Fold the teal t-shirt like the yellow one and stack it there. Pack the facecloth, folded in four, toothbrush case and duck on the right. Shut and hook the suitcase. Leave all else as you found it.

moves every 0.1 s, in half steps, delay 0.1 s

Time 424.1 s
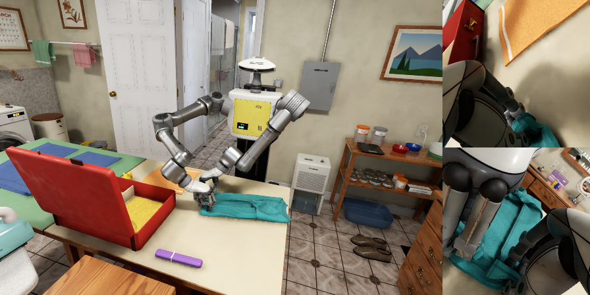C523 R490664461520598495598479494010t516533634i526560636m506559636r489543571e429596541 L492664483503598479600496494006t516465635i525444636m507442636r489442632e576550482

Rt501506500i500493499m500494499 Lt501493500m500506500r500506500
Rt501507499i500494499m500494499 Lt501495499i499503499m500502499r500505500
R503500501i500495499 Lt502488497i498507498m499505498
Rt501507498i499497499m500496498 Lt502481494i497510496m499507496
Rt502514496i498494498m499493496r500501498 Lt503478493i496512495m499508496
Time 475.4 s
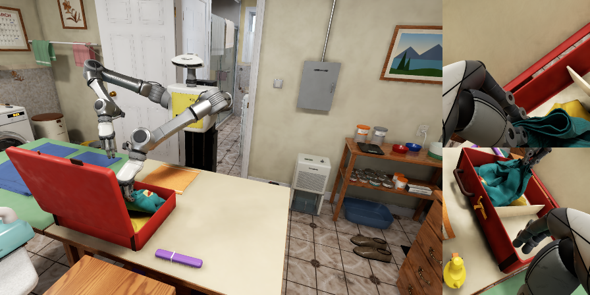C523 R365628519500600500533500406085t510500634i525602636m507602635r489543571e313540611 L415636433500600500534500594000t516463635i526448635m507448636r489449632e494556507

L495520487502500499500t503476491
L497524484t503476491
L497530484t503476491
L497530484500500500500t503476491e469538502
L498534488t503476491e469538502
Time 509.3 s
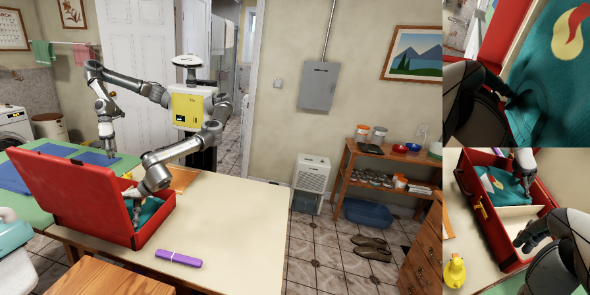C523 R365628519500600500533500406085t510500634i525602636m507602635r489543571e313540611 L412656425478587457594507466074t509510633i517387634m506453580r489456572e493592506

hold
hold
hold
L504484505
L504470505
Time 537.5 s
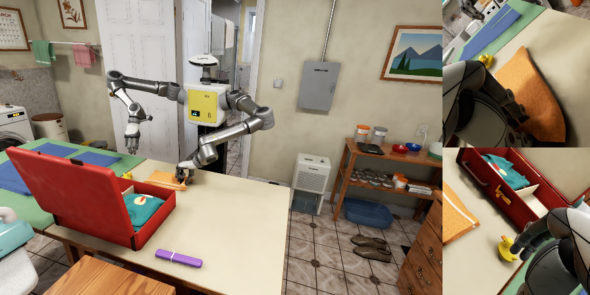C523 R384639550500600493501493400058t513514634i526588636m507588635r489544572e330557642 L456664512481598498594517471007t515468636i526445636m507444637r489456571e559581538

Lt503479494i498509497m499507495
Lt502480494m499508496r500500497
Lt502480494r500500497
L499500504t502480494r500500497
L498490505499500498500t502480494r500500497
L493480505499500496500t502480494r500499497
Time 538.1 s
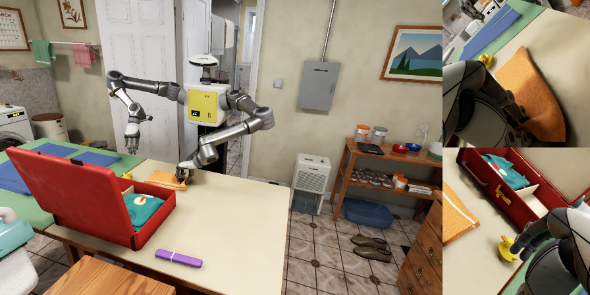C523 R384639549500600493501493400058t513514634i526588636m507588635r489544572e330557642 L456664512482598498594517471006t516467635i526446636m507443636r489456566e559580538

L489472506498500494500t502480494r500499497
L487468507499500492500t502481494r500499497
L487464507497500492500t502481494r500499497e476464493
L489466506498500494500t502481494e480462497
L491470505498500494500t502481495r500499499e482470498
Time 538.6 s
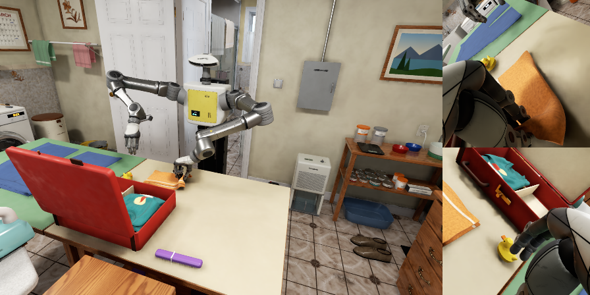C523 R384639549500600493501493400058t513514634i526588636m507588635r489544572e330557642 L454657513487599496595511471005t516466635i526446636m507443636r489455561e555571537

L495480504t502481495r500499499
L496486501t502481495
L501496502499500498500t502480494
Lt502480494
Lt502480494i497508497
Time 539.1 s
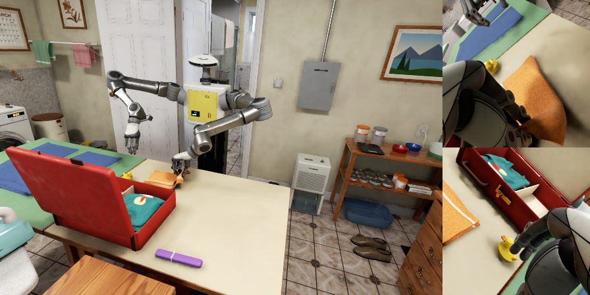C523 R384639549500600493501493400058t513514634i526588636m507588635r489544572e330557642 L453653513490599496595509471005t516466635i526446636m507443636r489454560e554568537

Lt502480494
Lt502480494
L497494503t502480494
L489488506499498498500t502480494
L484484508498498494500t502480494
L480482509498500494500t502480494
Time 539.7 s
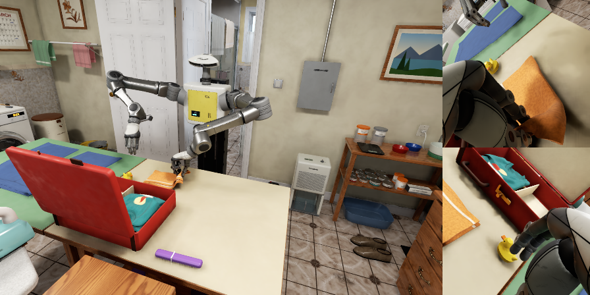C523 R384639549500600493501493400058t513514634i526588636m507588635r489544572e330557642 L451652514492600495596507472005t516466635i526445636m507443636r489454560e552566537

L474480511498500494500t502480494
L472482510497500492500t502480494
L469488513497500491500t502480494
L466492512497500491500t502480494
L463496515496498489500t502480494e439478496
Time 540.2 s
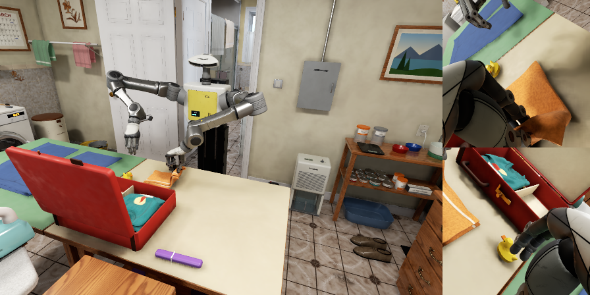C523 R384639549500600493501493400058t513514634i526588636m507588635r489544572e330557642 L444649516498600494596500471005t516466635i526445636m507443636r489454560e543561536

L459498515495498487500t502480494e434476498
L457498515493498487500t502480494e430480499
L459502515495500487500t502480494e430488501
L461504516495500487500t502480494
L462506513495498487500t502480494
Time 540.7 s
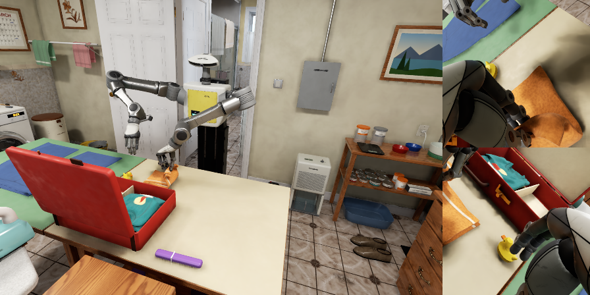C523 R384639550500600493501493400058t513514634i526588636m507588635r489544572e330557642 L433649519511599490595487472005t516466635i526446636m507444636r489454560e526555536

L465512515493498487500t502480494
L469520513495500487500t502480494
L472524512496500489500t502480494
L474524509496498489500t502480494
L480524509495498491500t502480494e450508509
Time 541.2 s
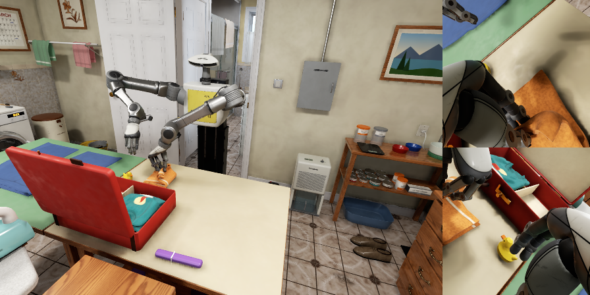C523 R384639549500600493501493400058t513514634i526588636m507588635r489544572e330557642 L425655522522597487593475474005t516466635i526446636m507444636r489454560e511556538

L484522508495500493500t502480494
L487518507495500493500t502480494
L491518505498500494500t502481494
L495512504499500496500t502481494
Lt502481494
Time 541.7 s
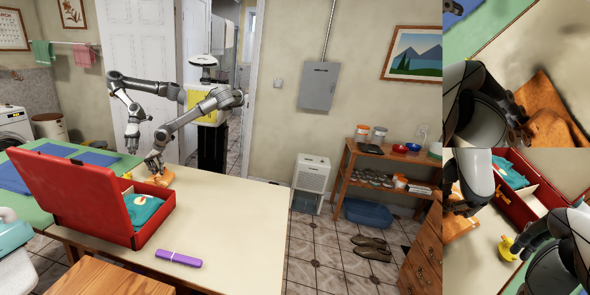C523 R384639550500600493501493400058t513514634i526588636m507588635r489544572e330557642 L421660523527595485592469475005t516466635i526445636m507444636r489454560e503558539

Lt502481495
Lt502481495
Lt502481495
Lt502481494m499508496
Lt502481494
L503500501t502481494
Lt502481494
Lt502481494
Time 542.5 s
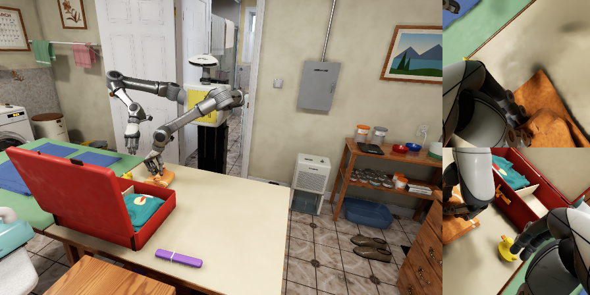C523 R384639550500600493501493400058t513514634i526588636m507588635r489544572e330557642 L421660523528595485592469475005t516466635i526445636m507444636r489454560e503558539

Lt502481494
Lt502481494
Lt502481494
L497500503t502481494
L491500505t502481494
L488502508t502481495
L490500508t502480495
Lt502480494
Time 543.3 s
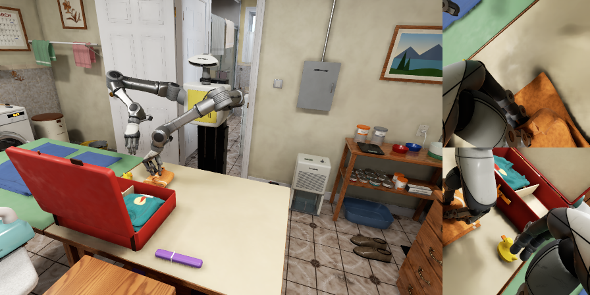C523 R384639550500600493501493400058t513514634i526588636m507588635r489544572e330557642 L419661524528595485592469475005t516466636i526445636m507444636r489454560e501559540

Lt502481494
Lt502481494
Lt502481494
Lt502481494
Lt501490496i500499499m500499498r500501503
Lt499503498i500487501m500487499r500501507
Lt499510499i500480500m500484499r500501508
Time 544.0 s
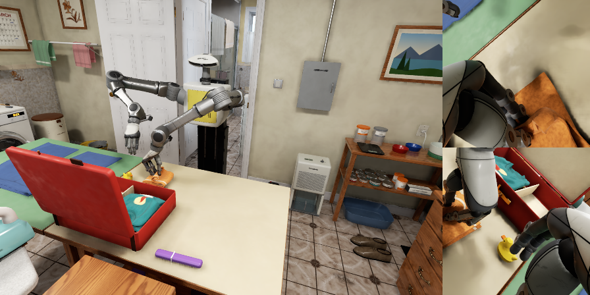C523 R384639550500600493501493400058t513514634i526588636m507588635r489544572e330557642 L419660524528595485592469475008t516465634i526441636m507439635r489455563e501559540

Lt498512500i500482500m500482500r500501506
Li499488498m500489500r500501505
Lt500503500i499496499m500495500r500501503
Lr500501502
hold
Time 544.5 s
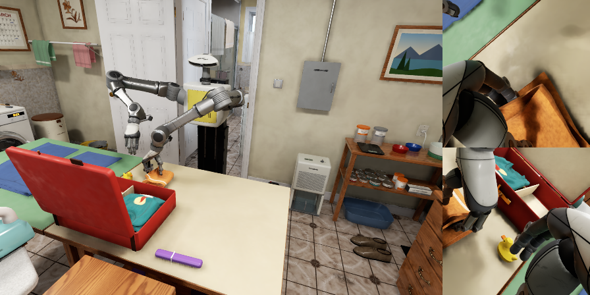C523 R384639550500600493501493400058t513514634i526588636m507588635r489544572e330557642 L419661524528595485592469475037t514476634i525423635m507422635r489456571e501559540

L503498501501500504500
L501498502503500508500
L501498502503500508500
L499498503503500508500
L496498506503500508500
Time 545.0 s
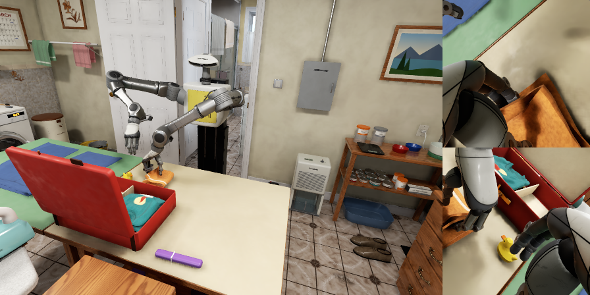C523 R384639549500600493501493400058t513514634i526588636m507588635r489544572e330557642 L418660524523596486593474475037t514476634i525423635m507422635r489457571e503560539

L494498506501502508500
L493496505501502508500
L493496505503500508500
L493496505503500508500e499510498
L492496507503500508500
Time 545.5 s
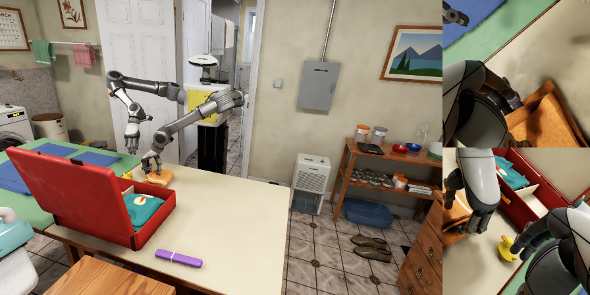C523 R384639550500600493501493400058t513514634i526588636m507588635r489544572e330557642 L415660525517598488594481474037t514476634i525423635m507422635r489457571e505562538

L486494509501500508500
L482494510501500508500
L480494509503502509500
L482492509503502509500
L486490507503500509500
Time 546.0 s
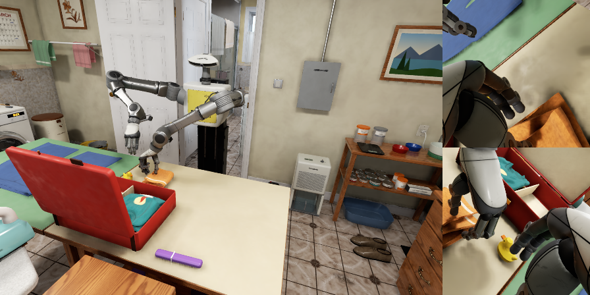C523 R384639550500600493501493400058t513514634i526588636m507588635r489544572e330557642 L410659526510599490595488472037t514476634i525423635m507422635r489457571e505564538

L491482505501500510500
L496472506503500509500
L499462504504500511500
L501456504504502511500e522492496
L503456501501502510500e520490497
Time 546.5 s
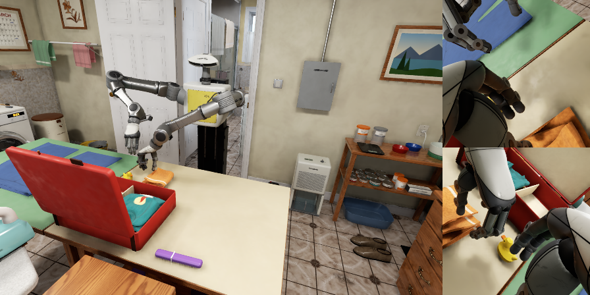C523 R384639550500600493501493400058t513514634i526588636m507588635r489544572e330557642 L408652527501600493596497472037t514476634i525423635m507422635r489457571e509562537

L503470501502500506500
hold
L503498501
hold
Rt501504500i500498500m500498500 L506496500500498500500t500502500i500497500m500498500
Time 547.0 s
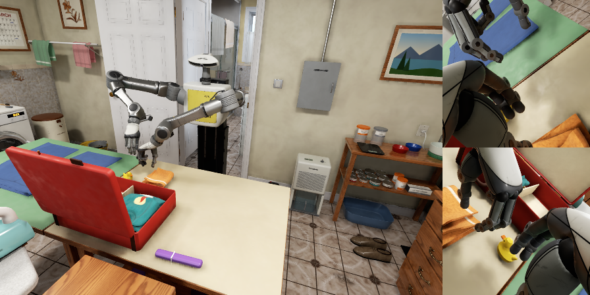C523 R384639549500600493501493400058t513514634i526588636m507588635r489544572e330557642 L408648527498600494596500472037t514476634i525423635m507422635r489457571e511561537

Rt500503500i500499500m500499500 L521488493501492502500t499506500i500493500m500494500
Rt501507500i500497500m500497500r500500499 L535478485501486502500t499509500i500490500m500491500
Rt500501500r501500500 L546472480501480502500t499509500i500491500m500491500
Rt500502500 L551470477501476502500e532446508
Rt500498500i500498500m500498500 L558468473501474502500e534440511
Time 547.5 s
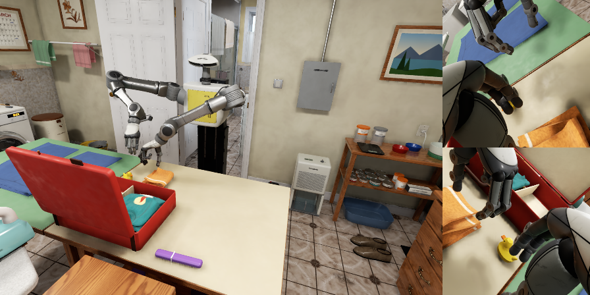C523 R384639549500600493501493400050t513519634i525585636m507585635r490544571e330557642 L417643522498600494599502487058t513486634i525412635m507412635r489457571e518552538

R504498501t500499500 L561466470501472502500
R515500501497502499500r499500500 L567468468501470502500e546454511
R526502501497504499500 L571472466501468502500e566484502
R534506501498506501500 L576478462501466504500
R540506499496504501500 L577484460501464504500
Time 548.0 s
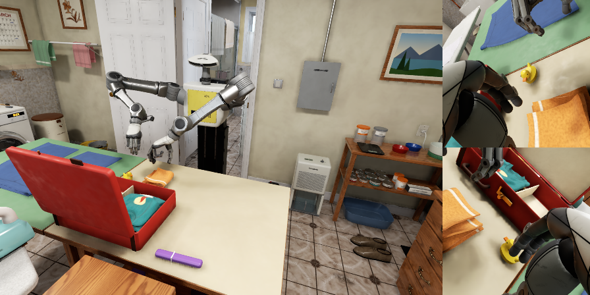C523 R388639550500600492498492400050t513518634i525584636m507584635r489544571e330559639 L433636514497600494599503512059t512487634i525411635m507411635r489457571e534543540

R543508495496504501500 L578488457501464504500
R542510493496506499500 L578488457501462504500
R545510488496508499500 L578488457501462504500
R550512484494508500500 L578488455501464504500
R555512481494506502500e526524436 L576490456501464504500e555512512
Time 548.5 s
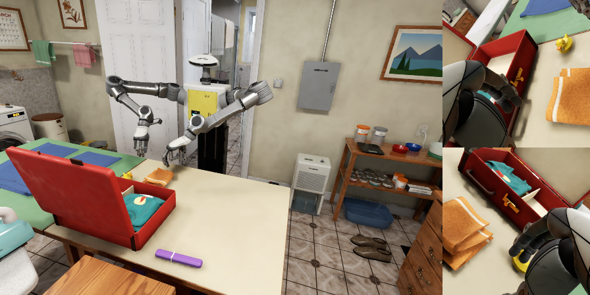C523 R399642547499599488493488401050t513518634i525584636m507584635r489544571e333565629 L452633502496600494590506544059t512487634i525411635m507411635r489457571e556550541

R558512477494506502500e533526431 L574492457501464502500
R558512477494508502500e538526429 L570492458501466502500
R558514477494508500500e538528433 L566492459501468502500
R555514476494508500500 L562492461501470502500
R551518477494508500500 L558496465499472503500
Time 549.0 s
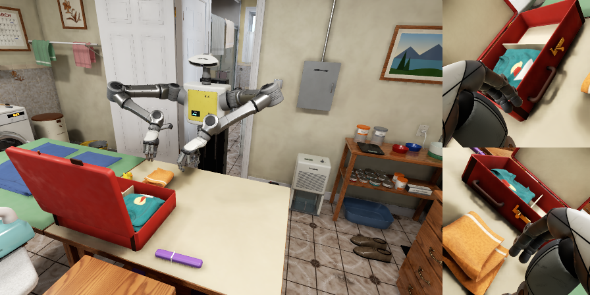C523 R413646540498599483486483402050t513518634i525584636m507584635r489544571e342572612 L470631491495600494573508568059t512487634i525411635m507411635r489457571e568552545

R544520480494508502500 L552498467499474503500
R536522483494508502500 L547496471501476502500
R529524486494508500500 L540496475501478502500
R524528489496506499500 L531498480500484500500
R518536491498504501500e524532477 L516498490
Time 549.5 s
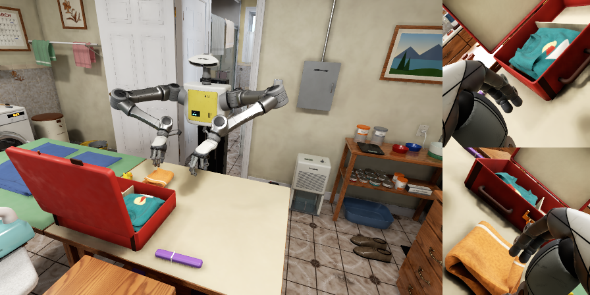C523 R423653535496598479480479404050t513518634i525584636m507584635r489544571e350581602 L482631483495600493557509582059t512487634i525411635m507411635r489457571e574554548

R513540493500504500500e522526479 L504498499500498500500
R507538495500504500500
R504534499
R501532502500502500500
R499524503
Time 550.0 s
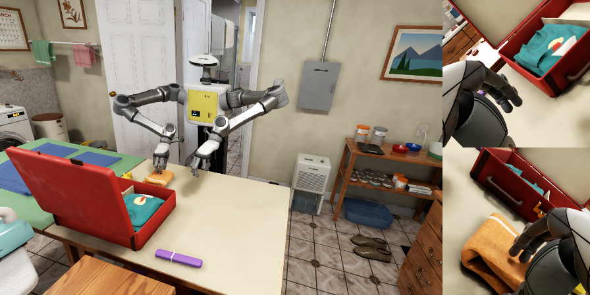C523 R424663534495598480477479405050t513518634i525584636m507584635r489544571e354588599 L482631483495600493557509582059t512487634i525411635m507411635r489457571e574554548

R499514503
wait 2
R499500503
hold
L497498503
hold
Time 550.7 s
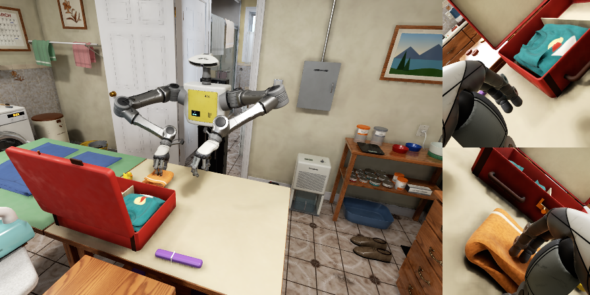C523 R424664534495598480477479405049t513518634i525584636m507584635r489544571e354589599 L482631483495600493557509582059t512487634i525411635m507411635r489457571e574554548

hold
hold
R498500501498500501500t500502500i500497500m500498500
R498500501496500501500t501505500i500495500m500495500
R497500499496500501500i500495500
R499500498496500499500t501505500i500494500m500495500
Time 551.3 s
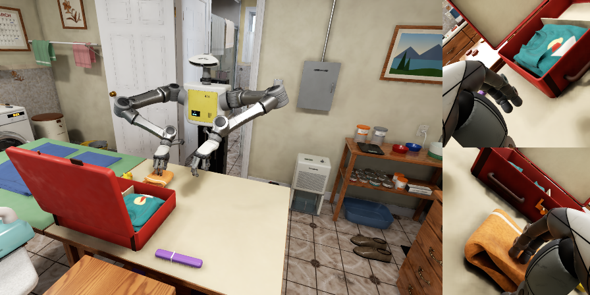C523 R424664533494597478477477405042t514521634i526580636m507580635r489544571e354590599 L482631483495600493557509582059t512487634i525411635m507411635r489457571e574554548

R499500498496500499500t501504500i500494500m500495500
R497500499496500501500t501504500i500494500m500495500
R497500499494500502500t501504500i500493500m500495500
Rt501504500i500493500m500495500
R500500500496500501500t501505500i500493499m500495500
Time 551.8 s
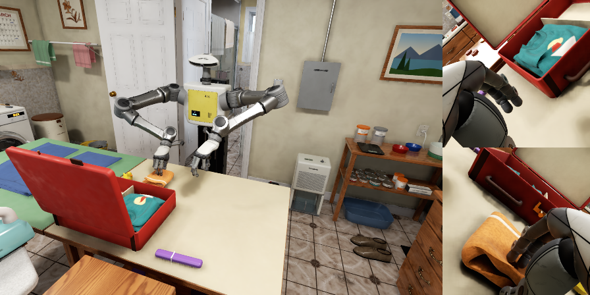C523 R424664532494596474477473406030t515527634i526572636m507574635r489544571e354591599 L482631483495600493557509582059t512487634i525411635m507411635r489457571e574554548

R499500498494500502500t501505500i500492499m500495500
R497500499494500500500t501505500i500493499m500494500
R498500501494500500500t501505500i500494500m500494500
R500500500494500502500t501505500i500494500m500494500e501500497
R500500500494500502500t501506499i499493499m500493499
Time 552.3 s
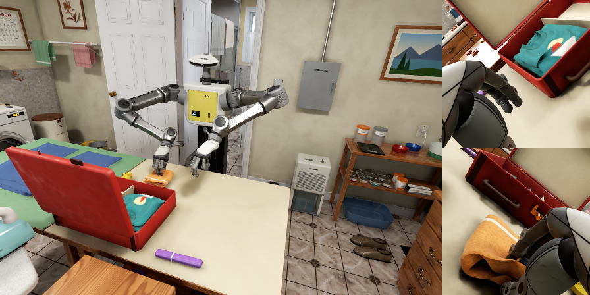C523 R424664531493595469478469408019t515531635i526565636m507568636r489544571e355593599 L482631483495600493557509582059t512487634i525411635m507411635r489457571e574554548

R499500498494500502500t501507500i499492499m500493499
R499502498494500500500i499492499m500493499
Rt500502500m500493499
Ri500492499m499492499
R499502503i500492499m499497499
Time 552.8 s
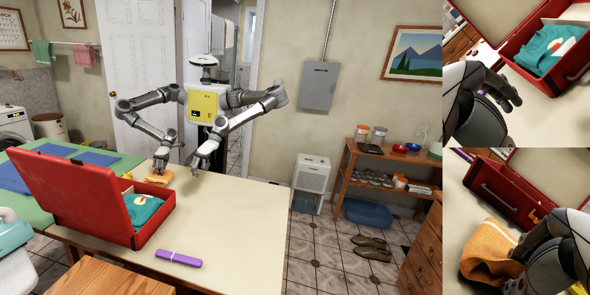C523 R423663530492594466478465409013t515532636i526559637m507563637r489544571e355593599 L482631483495600493557509582059t512487634i525411635m507411635r489457571e574554548

Ri499492498m499497498
Rt502512498i498495498m500493497r500500499
Rt502517496i498495498m500491496r500500497
Rt503521494i497494497m499489495
Rt502520494i498493497r500500497
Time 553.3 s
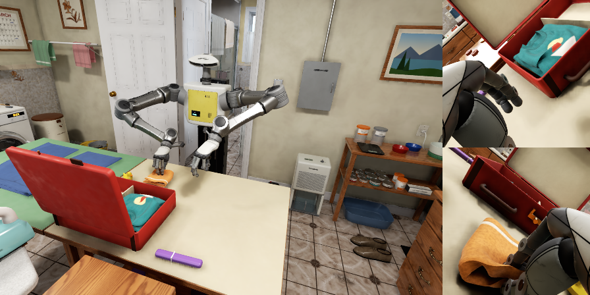C523 R423663531492594465478465409009t516533635i525554636m507561636r489544568e355593599 L482631483495600493557509582059t512487634i525411635m507411635r489457571e574554548

Rt502520494m499490496r500500497
Rt502519494r500500497
Rt502519494r500500497
R499498503t502520495r500501497
R498490501504500501500t502520495r500501497
R497480497508500499500t502520495r500501497
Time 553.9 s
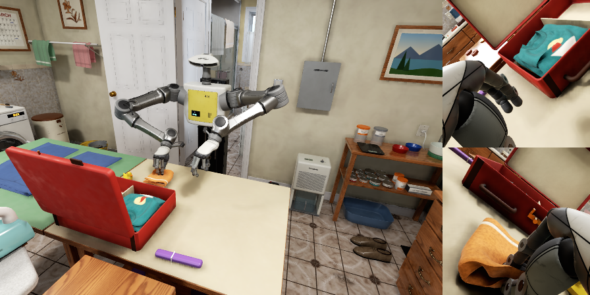C523 R423663530492594466478465409008t515533635i526554635m507560636r489544564e355593599 L482631483495600493557509582059t512487634i525411635m507411635r489457571e574554548

R496470495509500497500t502520494i498493497m499490496r500501497
R496464495509500497500t502520494e497460497
R494462496508500497500t502520494r500501499
R497464497508500499500t503521494r500501499
R497470497508500499500t503521494 L499498503
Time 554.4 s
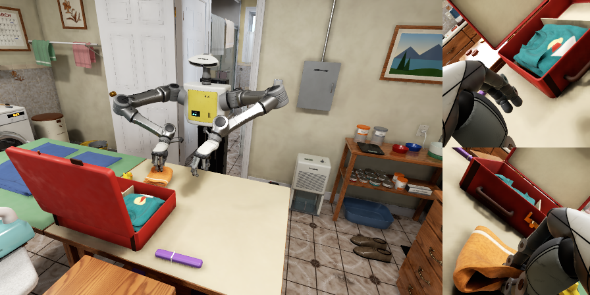C523 R422656529494596473477472407006t516533636i526553635m507558636r489546561e353584599 L482631483495600493557509582059t512487634i525411635m507411635r489457571e574554548

R497478499t503521494
R498488501502500499500t503521494
R499496503t503521494
Rt503521494
Rt503521494
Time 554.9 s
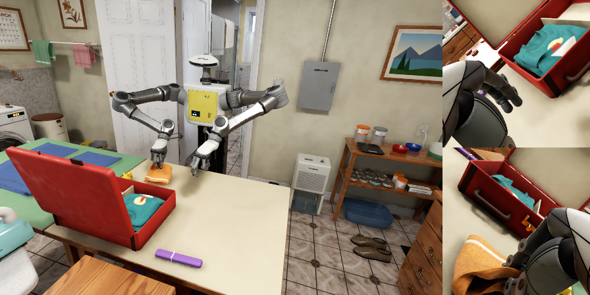C523 R422652529494597476477476406006t515533636i526553635m507558636r489546560e353581599 L482631483495600493557509582059t512487634i525411635m507411635r489457571e574554548

Rt503521494
Rt503521494
R497500503t503521494
Rt503521494
Rt503521494
Rt503521494
Rt503521494
R501496502t503521494
R497486499t503521494
R496474495t503521494
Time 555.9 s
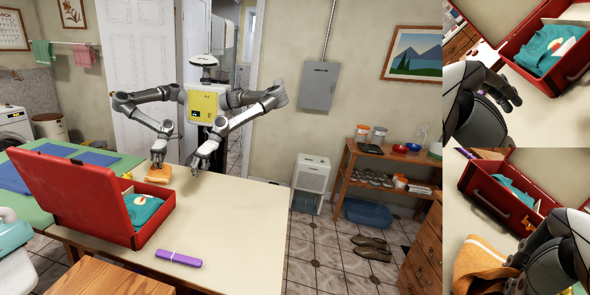C523 R422652529494597476477476406006t515533636i526553635m507558636r489546560e353581599 L482631483495600493557509582059t512487634i525411635m507411635r489457571e574554548

R495466491t503521494e499472498
R494462489t503521494e500468500
R492456488t503521494e497468503
R490454489t503521494e496470506
R488452485t503521494e494468506
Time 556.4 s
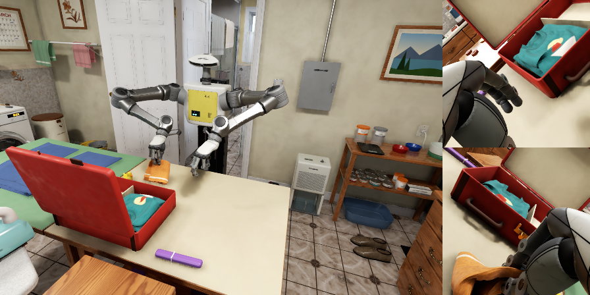C523 R420643526494597476477476406006t515533636i526553635m507558636r489546560e352573600 L482631483495600493557509582059t512487634i525411635m507411635r489457571e574555548

R488452485t503521494e496466506
R485450482t503521494e494466508
R481450483498500501500t503521494e493466511
R475452483496500501500t503521494
R469450484494500502500t503521494
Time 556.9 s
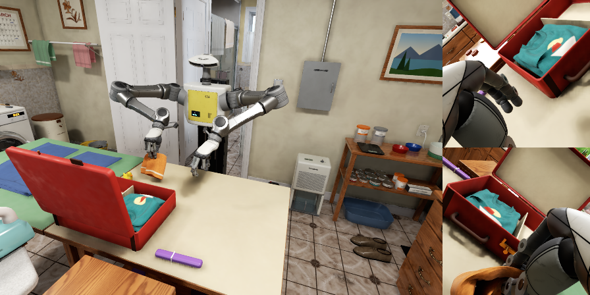C523 R416630520494597476477475406006t515533636i526553635m507558636r489546560e351565603 L482631483495600493557509582059t512487634i525411635m507411635r489457571e574555548

R460454484494500502500t503521494
R455456486494500500500t503521494
R451460488494500500500t503521494
R449462488t503521494e482478528
R452468490494500502500t503521494
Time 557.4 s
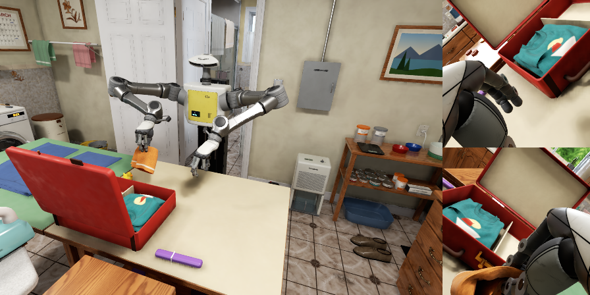C523 R406621516493596472477471407006t516533636i526553635m507558636r489546560e346559610 L482631483495600493557509582059t512487634i525411635m507411635r489457571e574554548

R454474491t503521494
R456482490496500501500t503521494m499491496
R456482490496502501500t503521494
R459486493496502499500t503521494
R463488496496502499500t503521494
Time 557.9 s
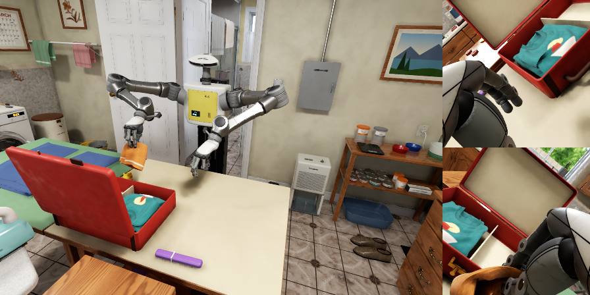C523 R393615513492595468477467408006t516533636i526553635m507558637r489546560e342558616 L482631483495600493557509582059t512487634i525411635m507411635r489457571e574554548

R466490495t503521494
R471492496496500501500t503521494i497493497
R483496500t503521494
Rt503521494
R499498503t503521494
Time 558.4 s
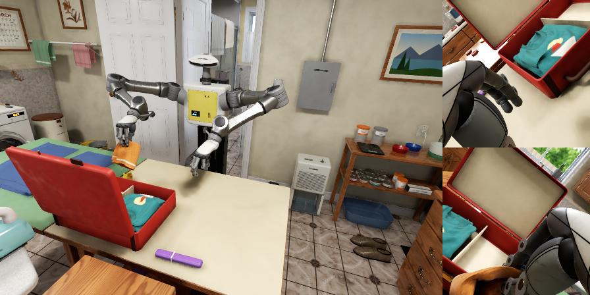C523 R387614511492594467477466409006t516533636i526553635m507558637r489546560e339558619 L482631483495600493557509582059t512487634i525411635m507411635r489457571e574554548

R501498502t503521494
Rt503521494
Rt503521494
Rt503521494
R503498503t503521494
